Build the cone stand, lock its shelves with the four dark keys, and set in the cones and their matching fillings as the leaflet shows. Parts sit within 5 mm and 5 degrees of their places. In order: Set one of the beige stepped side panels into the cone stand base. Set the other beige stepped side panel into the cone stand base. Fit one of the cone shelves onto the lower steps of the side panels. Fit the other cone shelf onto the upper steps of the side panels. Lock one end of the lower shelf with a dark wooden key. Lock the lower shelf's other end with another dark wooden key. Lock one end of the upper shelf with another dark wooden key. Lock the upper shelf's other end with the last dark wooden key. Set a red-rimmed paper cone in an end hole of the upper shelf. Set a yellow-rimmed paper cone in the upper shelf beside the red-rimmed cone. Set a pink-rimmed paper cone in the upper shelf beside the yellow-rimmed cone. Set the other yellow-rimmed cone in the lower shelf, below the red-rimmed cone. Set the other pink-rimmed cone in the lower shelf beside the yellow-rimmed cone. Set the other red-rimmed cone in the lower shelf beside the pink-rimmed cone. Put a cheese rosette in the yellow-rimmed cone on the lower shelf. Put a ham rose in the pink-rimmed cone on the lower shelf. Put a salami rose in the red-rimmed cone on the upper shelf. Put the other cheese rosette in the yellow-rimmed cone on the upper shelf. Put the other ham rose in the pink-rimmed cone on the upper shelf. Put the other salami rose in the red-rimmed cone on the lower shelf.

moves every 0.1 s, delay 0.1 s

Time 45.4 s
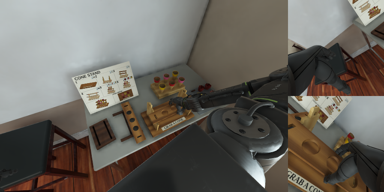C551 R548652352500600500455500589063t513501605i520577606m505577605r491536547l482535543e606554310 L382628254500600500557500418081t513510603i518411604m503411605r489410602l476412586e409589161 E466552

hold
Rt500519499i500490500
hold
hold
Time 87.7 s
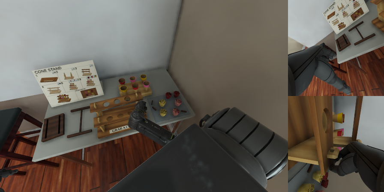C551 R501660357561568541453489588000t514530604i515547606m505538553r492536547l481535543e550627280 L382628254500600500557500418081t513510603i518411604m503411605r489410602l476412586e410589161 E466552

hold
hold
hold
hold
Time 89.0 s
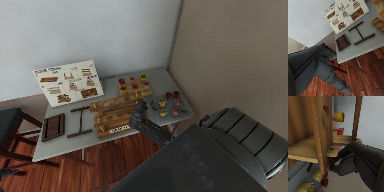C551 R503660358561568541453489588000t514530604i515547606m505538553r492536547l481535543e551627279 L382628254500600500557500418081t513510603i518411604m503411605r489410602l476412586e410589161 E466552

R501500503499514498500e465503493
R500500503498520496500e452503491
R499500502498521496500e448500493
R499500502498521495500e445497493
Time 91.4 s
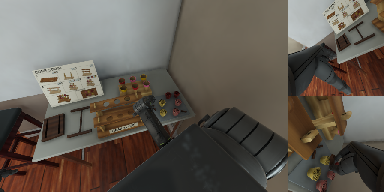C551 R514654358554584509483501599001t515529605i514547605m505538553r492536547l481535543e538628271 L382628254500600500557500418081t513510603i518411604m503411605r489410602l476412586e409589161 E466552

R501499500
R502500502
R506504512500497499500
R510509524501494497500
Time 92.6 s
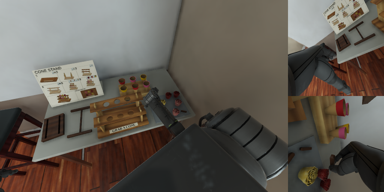C551 R525666391559575530456499590001t514529605i514547605m505538553r492536547l481535543e549623295 L382628254500600500557500418081t513510603i518411604m503411605r489410602l476412586e410589161 E466552

R514540536504487496500
R510543525503490497500
R506543513
R502538504
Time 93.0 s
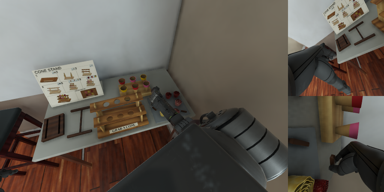C551 R530682404558570541443498582001t514529605i514547605m505538553r492536547l481535543e546620305 L382628254500600500557500418081t513510603i518411604m503411605r489410602l476412586e410589161 E466552

R500525499
R499512498
R500503499500499500500
hold
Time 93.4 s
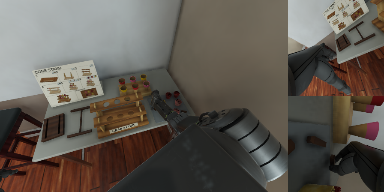C551 R530688404557570542442498582001t514529605i514547605m505538553r492536547l481535543e542619307 L382628254500600500557500418081t513510603i518411604m503411605r489410602l476412586e410589161 E466552

hold
R501502499
R501505499
hold
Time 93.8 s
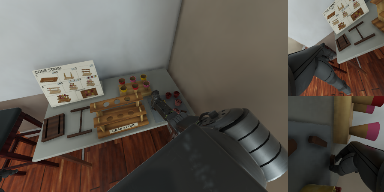C551 R530689404557570543442498581001t514529605i514547605m505538553r492536547l481535543e542618308 L382628254500600500557500418081t513510603i518411604m503411605r489410602l476412586e410589161 E466552

Rt500510497i501491497
Rt500503499i500497499
Rt500499500i500501500
Ri500501500
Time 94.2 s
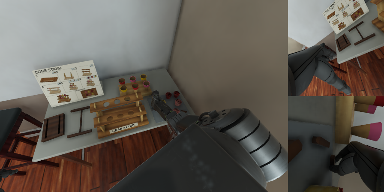C551 R530690404557570542442498581002t513528605i514548606m505538553r492536547l481535543e542618308 L382628254500600500557500418081t513510603i518411604m503411605r489410602l476412586e410589161 E466552

Rt501498500i500501500
Rt501498500i500502500
Rt501494500i500506500m500500501r500499501l500499501
Rt500493500i499507500m500501503r500500503
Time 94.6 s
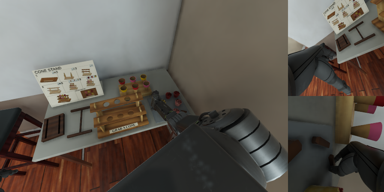C551 R530690404557570542442498581005t514527605i514550606m505538553r492536547l481535543e542618308 L382628254500600500557500418081t513510603i518411604m503411605r489410602l476412586e410589161 E466552

Rt500493500m500499504r500498505l501498504
Rt499495499m500498507r500499503
Rt499500500r500498503l501499505
R501496500t499502500m500500504r500499503
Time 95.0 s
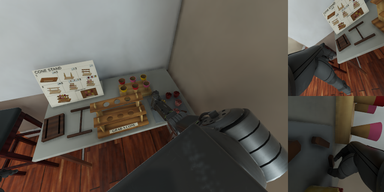C551 R530690404557570542442498581014t513519604i513556606m506536560r492534552l482533547e541618308 L382628254500600500557500418081t513510603i518411604m503411605r489410602l476412586e410589161 E466552

R501493500501500501500t500503500m500500502
R501493500m500500502l500500501
R501496499r500500501l500500501
R501497499500500500500r500500501
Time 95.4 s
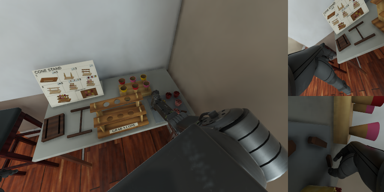C551 R530688404557570543442497581012t513522604i513556606m506536562r492534554l482533549e543619307 L382628254500600500557500418081t513510603i518411604m503411605r489410602l476412586e410589161 E466552

hold
hold
hold
hold
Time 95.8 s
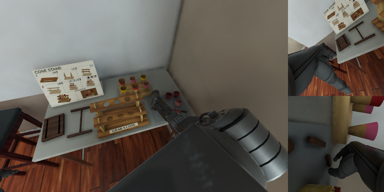C551 R530688404557570543442497581012t513522604i513556606m506536562r492534555l482533550e543619307 L382628254500600500557500418081t513510603i518411604m503411605r489410602l476412586e410589161 E466552

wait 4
R503486498499501501500
R507474496498503503500t500501500i500499499
R515469491496507507500
R521472486493510511500
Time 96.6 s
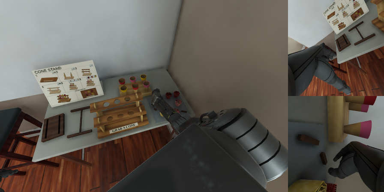C551 R533680402555574538446497584010t513523604i513555605m506536562r492534555l482533550e549620303 L382628254500600500557500418081t513510603i518411604m503411605r489410602l476412586e410589161 E466552

R526478483492513513500
R528483482492513514500
R531487481492514515500
R533490480493514516500
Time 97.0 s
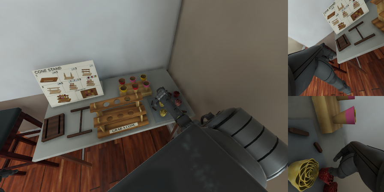C551 R542675396546586522461498592010t513523604i513555605m506536562r492534555l482533550e558621298 L382628254500600500557500418081t513510603i518411604m503411605r489410602l476412586e410589161 E466552

R534493479493514516500
R534495479494514515500
R533496479495514516500
R533497479496514516500
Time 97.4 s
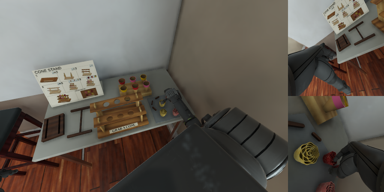C551 R553673388531595509477498597010t513523604i513555605m506536562r492534555l482533550e566621292 L382628254500600500557500418081t513510603i518411604m503411605r489410602l476412586e410589161 E466552

R534498479496514516500
R534499479497514516500
R534500478498514516500
R534501478499515517500
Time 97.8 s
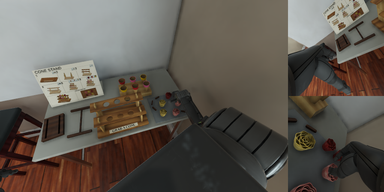C551 R564673381513599502494499600010t513523604i513555605m506536562r492534555l482533550e572620285 L382628254500600500557500418081t513510603i518411604m503411605r489410602l476412586e409589161 E466552

R535503478499515517500
R534504478500514517500
R534506477501514516500
R532509478501514516500
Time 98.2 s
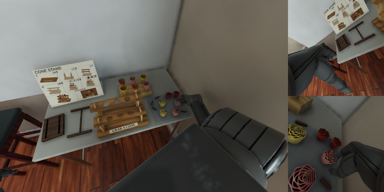C551 R575675373492600502511499599010t513523604i513555605m506536562r492534555l482533550e577619277 L382628254500600500557500418081t513510603i518411604m503411605r489410602l476412586e409589161 E466552

R529514480502512514500
R524518484502510512500
R515515490
R508508495
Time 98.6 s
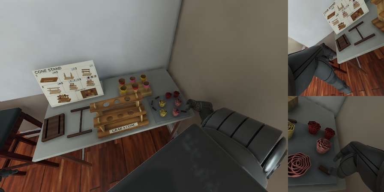C551 R582680369480598505522500598010t513523604i513555605m506536562r492534555l482533550e578618272 L382628254500600500557500418081t513510603i518411604m503411605r489410602l476412586e409589161 E466552

hold
hold
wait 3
R499501500
R498501500
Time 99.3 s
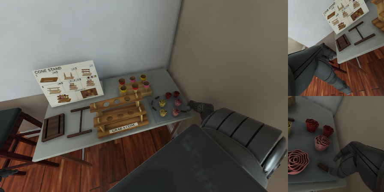C551 R582680368480598505522500598010t513523604i513555605m506536562r492534555l482533550e579618272 L382628254500600500557500418081t513510603i518411604m503411605r489410602l476412586e409589161 E466552

hold
hold
hold
R501511498500500501500
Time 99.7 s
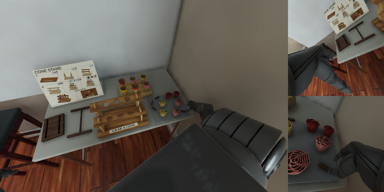C551 R581681368480598505522500598010t513523604i513555605m506536562r492534555l482533550e578618272 L382628254500600500557500418081t513510603i518411604m503411605r489410602l476412586e409589161 E466552

R502522498
R502526498
R501521499t500502500
R500513499t500504500i500497500
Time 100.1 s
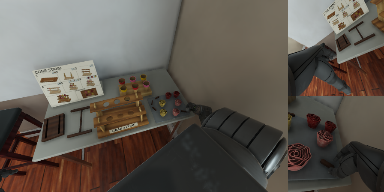C551 R582688368479598505522500598010t513523604i513555605m506536562r492534555l482533550e577618274 L382628254500600500557500418081t513510603i518411604m503411605r489410602l476412586e409589161 E466552

Rt500504500
Rt500504500
R500500500t500504500i500497500
Rt500504500
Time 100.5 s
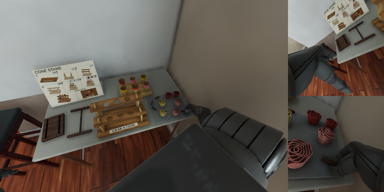C551 R582690368479598505522500598003t513529604i513552605m506536562r492534555l482533550e577619275 L382628254500600500557500418081t513510603i518411604m503411605r489410602l476412586e409589161 E466552

R500499500t500504500i500497500
R501496500t499504500i500497500
R501490500t500501500i499500500
R501479500t501505498i501496498m500500499l500500499
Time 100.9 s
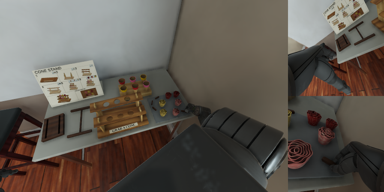C551 R582688368479598505522500598001t513530605i513551605m506536562r492534555l482533550e577618274 L382628254500600500557500418081t513510603i518411604m503411605r489410602l476412586e409589161 E466552

R500471499t501509497i501491497m500500497r500500498l500500498
R500476499t501511496i502489496l501500498
Rm500500497r500500497l501500498
Rt501511496m500500497l501500498
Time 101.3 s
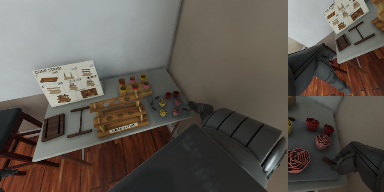C551 R582681368479598505522500598000t513532604i513550605m506537559r492533553l483533548e579618272 L382628254500600500557500418081t513510603i518411604m503411605r489410602l476412586e409589161 E466552

Rr500500498l500500498
Rm500500497r500500498l500500498
R498498499
R488491498500498500500m500500497r500500498l500500498
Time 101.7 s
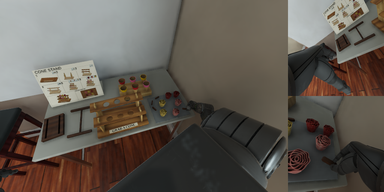C551 R582681368479598505522500598000t513532604i513550605m506537556r492533551l482533546e579618272 L382628254500600500557500418081t513510603i518411604m503411605r489410602l476412586e409589161 E466552

R475483496500495500500
R459477495500491500500
R448475493500489500500m500501498r500501498l500501499
R440475492499488501500
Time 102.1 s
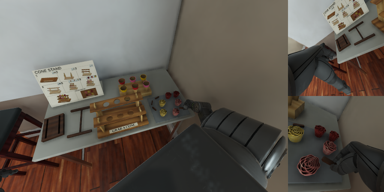C551 R567673366479598503512500599000t513532604i513550605m506537553r492534548l482533544e577619269 L382628254500600500557500418081t513510603i518411604m503411605r489410602l476412586e409589161 E466552

R437476491499487501500
R436477492500487501500
R435478492500486500500r499501499l500501499
R435479492500486500500
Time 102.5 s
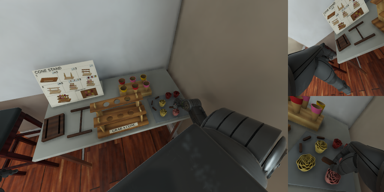C551 R548666363479598500499500600000t513532604i513550605m506538552r492534548l482534543e573621267 L382628254500600500557500418081t513510603i518411604m503411605r489410602l476412586e409589161 E466552

R435479492500486501500
R435481491500487501500
R435482492500487501500
R437486492500488501500
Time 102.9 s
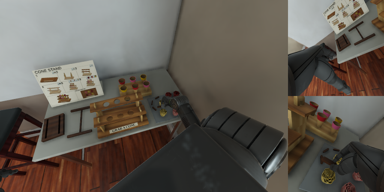C551 R523659360480598496481500598000t513532604i513550605m506538552r491535547l482535543e567623270 L382628254500600500557500418081t513510603i518411604m503411605r489410602l476412586e410589161 E466552

R441490492499488500500
R450499493500490500500
R461506495500493500500e486504510
R477508497500496501500e494502507
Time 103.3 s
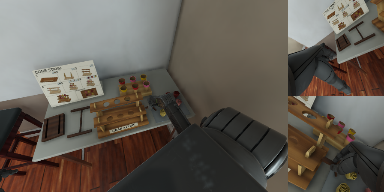C551 R506658358481598494471500596000t513532604i513550605m506538552r491535547l482535543e560625274 L382628254500600500557500418081t513510603i518411604m503411605r489410602l476412586e410589161 E466552

hold
R499501499
hold
hold
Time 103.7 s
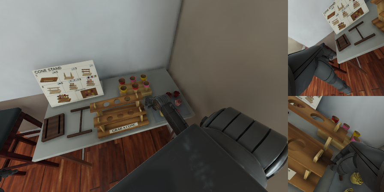C551 R504659358480598493470500595000t513532604i513550605m506538552r491535547l482535543e560625275 L382628254500600500557500418081t513510603i518411604m503411605r489410602l476412586e410589161 E466552

hold
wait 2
R502500499
hold
hold
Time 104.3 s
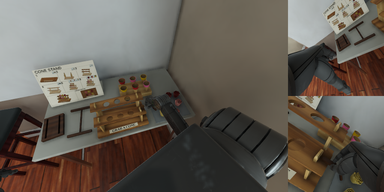C551 R505659358480598493470500595000t513532604i513550605m506538552r491535547l482535543e560625275 L382628254500600500557500418081t513510603i518411604m503411605r489410602l476412586e410589161 E466552

R502499500
hold
hold
R499501499500502501500
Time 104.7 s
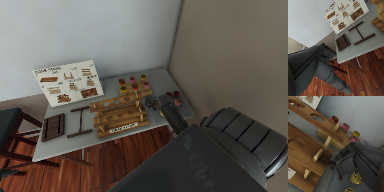C551 R505659358480598493470500595000t513532604i513550605m506538552r491535547l482535543e560625275 L382628254500600500557500418081t513510603i518411604m503411605r489410602l476412586e410589161 E466552

R497502498500503503500
R497501498500503503500
R498500498
R494500498e498500500
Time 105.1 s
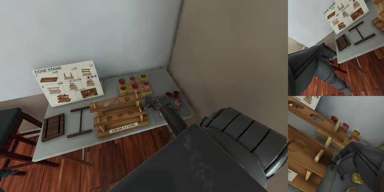C551 R504659357477597494473500596000t513532604i513550605m506538552r491535547l482535543e559626274 L382628254500600500557500418081t513510603i518411604m503411605r489410602l476412586e410589161 E466552

R490500497e498500502
R491500497e499500503
hold
hold
